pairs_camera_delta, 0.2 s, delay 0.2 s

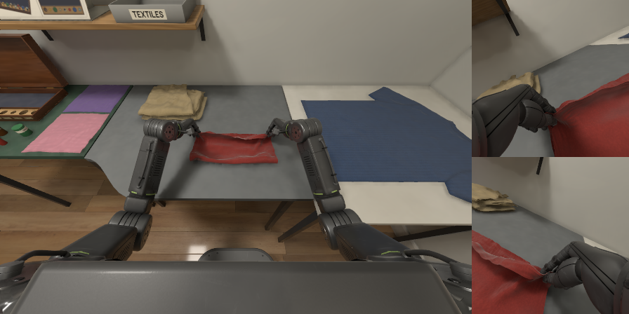R 142 -97 670, -35 42 84, 0 -89 45, 0, tips 11 36 105, 21 41 105, 1 41 107, -11 38 102, -23 40 92. L -160 -95 670, 34 43 84, 0 89 -45, 0, tips 10 -37 105, 18 -41 105, 3 -42 107, -10 -38 102, -23 -40 92. Base. Head 0 54. Camera 530, 0 -58 -82

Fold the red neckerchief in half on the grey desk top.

R: position x=-1 y=+11 z=-8 rotation rx=-0.1 ry=-0.1 rz=-0.1 thumb thumb_x=+4 thumb_y=+22 thumb_z=-11 index index_x=-5 index_y=-12 index_z=-5 middle middle_x=+3 middle_y=-9 middle_z=-5 ring ring_x=+0 ring_y=+0 ring_z=+0 little little_x=+0 little_y=+0 little_z=+0 | L: position x=-1 y=+10 z=-8 rotation rx=-0.1 ry=+0.0 rz=+0.1 thumb thumb_x=+6 thumb_y=-23 thumb_z=-10 index index_x=-2 index_y=+14 index_z=-7 middle middle_x=+1 middle_y=+10 middle_z=-6 little little_x=+0 little_y=+0 little_z=+0 | base forward=+11 left=+0 turn_left=+0.0
